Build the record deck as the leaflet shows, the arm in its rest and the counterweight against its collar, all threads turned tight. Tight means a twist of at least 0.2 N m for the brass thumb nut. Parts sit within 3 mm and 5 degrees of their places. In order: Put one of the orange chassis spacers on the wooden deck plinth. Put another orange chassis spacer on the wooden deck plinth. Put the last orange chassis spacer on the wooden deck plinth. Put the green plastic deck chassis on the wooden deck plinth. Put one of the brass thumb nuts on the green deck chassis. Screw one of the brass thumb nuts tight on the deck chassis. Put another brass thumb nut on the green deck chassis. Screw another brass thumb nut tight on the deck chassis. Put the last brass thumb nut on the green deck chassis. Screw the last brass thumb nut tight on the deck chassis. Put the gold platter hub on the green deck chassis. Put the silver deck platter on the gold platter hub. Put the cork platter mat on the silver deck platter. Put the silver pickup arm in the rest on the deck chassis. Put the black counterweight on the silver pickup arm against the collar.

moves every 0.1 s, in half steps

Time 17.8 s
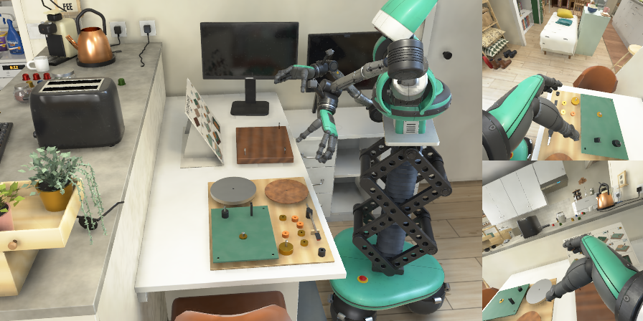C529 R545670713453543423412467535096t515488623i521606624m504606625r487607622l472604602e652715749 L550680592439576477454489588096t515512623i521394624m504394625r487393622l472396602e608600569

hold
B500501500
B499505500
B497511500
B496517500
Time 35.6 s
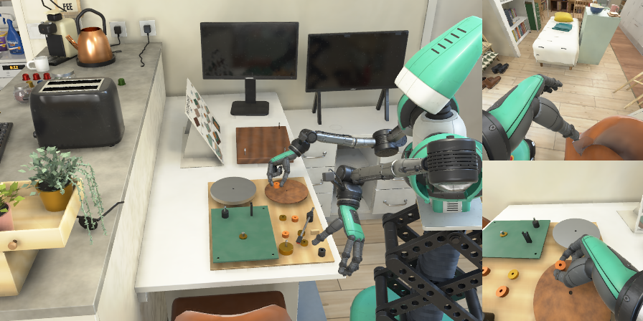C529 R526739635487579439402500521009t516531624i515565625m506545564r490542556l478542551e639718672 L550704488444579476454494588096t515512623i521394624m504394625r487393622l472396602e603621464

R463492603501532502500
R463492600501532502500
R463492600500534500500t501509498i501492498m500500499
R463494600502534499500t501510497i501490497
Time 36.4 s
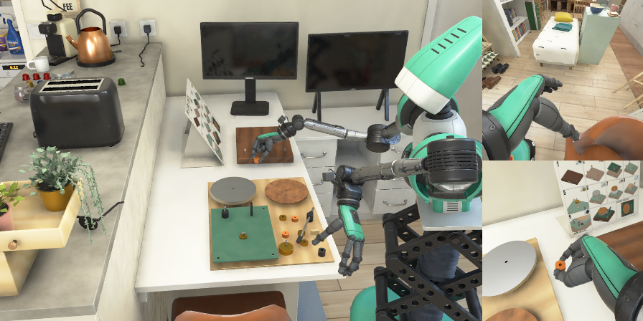C529 R510736680460579453423500564008t517531624i515564625m506545563r490542556l478542551e631714674 L550704488444579476454494588096t515512623i521394624m504394625r487393622l472396602e603621464

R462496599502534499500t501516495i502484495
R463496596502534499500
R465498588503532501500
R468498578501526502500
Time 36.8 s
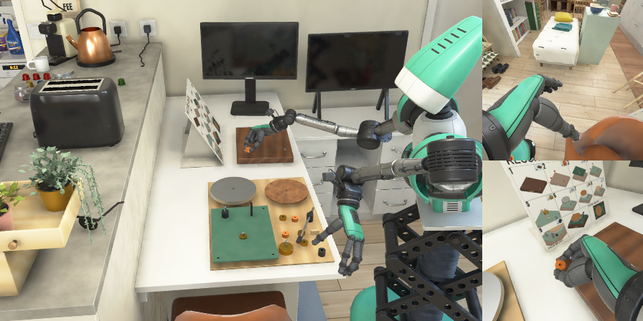C529 R502736701450579464441500581008t517532624i515564625m506545563r490543556l478542551e621709673 L550704488444579476454494588096t515512623i521394624m504394625r487393622l472396602e603621464

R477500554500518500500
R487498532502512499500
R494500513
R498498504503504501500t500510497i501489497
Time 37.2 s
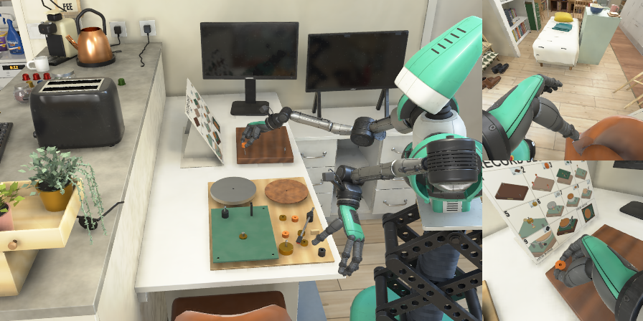C529 R499736710447579468449500586008t517532624i515564625m506545563r490543556l478542551e616706672 L550704488444579476454494588096t515512623i521394624m504394625r487393622l472396602e603621464

Rt500506499i501494499
hold
Rr500500501
R502502499t500507498i501493498m500500501
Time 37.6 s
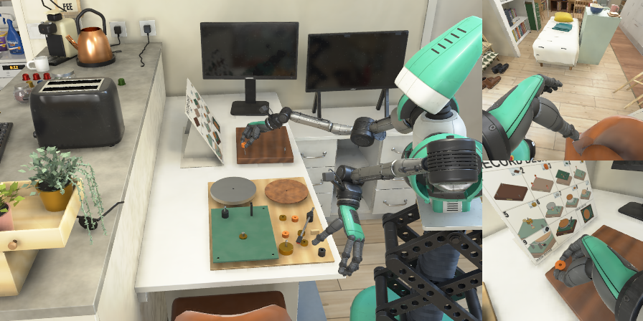C529 R499736710447579470450499586009t517531624i515565625m506545563r490543556l478542551e616706672 L550704488444579476454494588096t515512623i521394624m504394625r487393622l472396602e603621464

R504506500
R504512500
R503514501
R502512499
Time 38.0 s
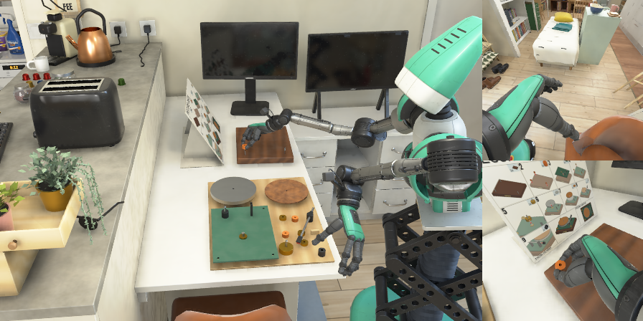C529 R499738710447579470450499586009t517531624i515565625m506545564r490543557l478542551e617707672 L550704488444579476454494588096t515512623i521394624m504394625r487393622l472396602e603621464

R500510500
Rt500508498i501492499
Rt500507498i501493499
hold
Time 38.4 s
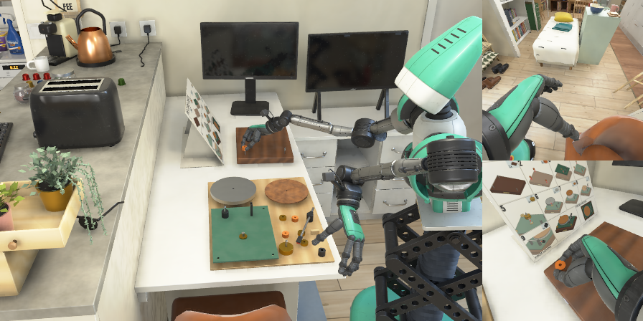C529 R499739710447579470449499586009t517531624i515565626m506545564r490543557l478542551e617707672 L550704488444579476454494588096t515512623i521394624m504394625r487393622l472396602e603621464

Ri501493498
hold
hold
R500506500
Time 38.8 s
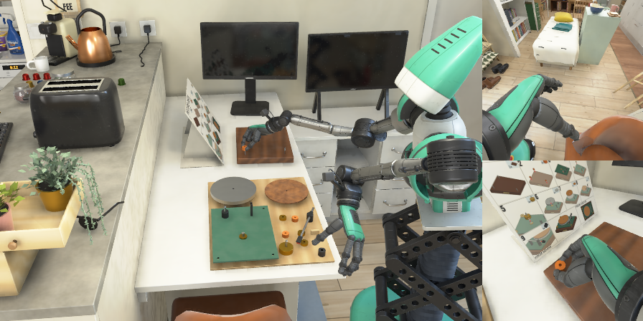C529 R499739710447579470450499586009t517530624i515564625m506545564r490543557l478542551e617707672 L550704488444579476454494588096t515512623i521394624m504394625r487393622l472396602e603621464

R500514500
R502524499
R500528500
R500526500
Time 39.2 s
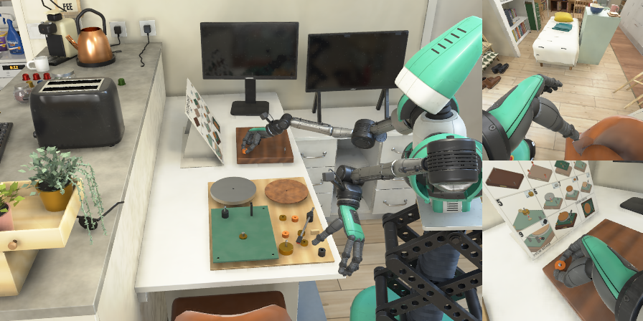C529 R499744710447579470449499586009t517530624i515564625m506545564r490543557l478542551e616707671 L550704488444579476454494588096t515512623i521394624m504394625r487393622l472396602e603621464

R500516500t500506499i501495499
R501510502t500502500i500499500
Rt500499500i500501500
Ri500502500
